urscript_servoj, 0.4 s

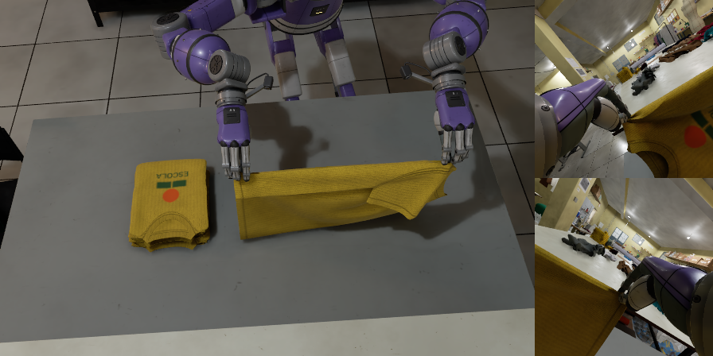R joints 135 63 -80 88 -130 56 -135, 701 -389 297, 49 -11 -86, 84 -18 51, 0, tips 15 46 121, 21 59 126, 3 56 125, -12 50 122. L joints 136 17 -83 61 52 -49 44, 792 22 297, 49 -11 -86, -84 19 -51, 0, tips 15 -51 120, 21 -54 125, 3 -53 124, -12 -49 122. Torso joints 275. Base. Camera 1371 -465 1237, -56 10 -82, 26 96 -6
servoj([2.3626, 1.0941, -1.3879, 1.5329, -2.2685, 0.9820, -2.3545]) # right
rq_move(255) # right
set_thumb([0.015, 0.046, 0.121]) # right
set_index([0.021, 0.059, 0.126]) # right
set_middle([0.003, 0.056, 0.125]) # right
set_ring([-0.012, 0.050, 0.122]) # right
servoj([2.3752, 0.2927, -1.4416, 1.0612, 0.9092, -0.8470, 0.7744]) # left
rq_move(255) # left
set_thumb([0.015, -0.051, 0.120]) # left
set_index([0.021, -0.054, 0.125]) # left
set_middle([0.003, -0.053, 0.124]) # left
set_ring([-0.012, -0.049, 0.122]) # left
set_torso([0.275])
set_base([0.000, 0.000, 0.0000])

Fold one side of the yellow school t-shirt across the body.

servoj([2.3690, 1.0560, -1.3545, 1.4912, -2.3837, 0.9042, -2.3104]) # right
set_thumb([0.021, 0.078, 0.101]) # right
set_index([0.020, 0.031, 0.112]) # right
set_middle([0.005, 0.044, 0.118]) # right
set_ring([-0.012, 0.051, 0.122]) # right
servoj([2.3847, 0.2711, -1.4081, 0.9945, 0.8004, -0.7359, 0.8046]) # left
rq_move(253) # left
set_thumb([0.021, -0.078, 0.102]) # left
set_index([0.019, -0.031, 0.112]) # left
set_middle([0.005, -0.042, 0.118]) # left
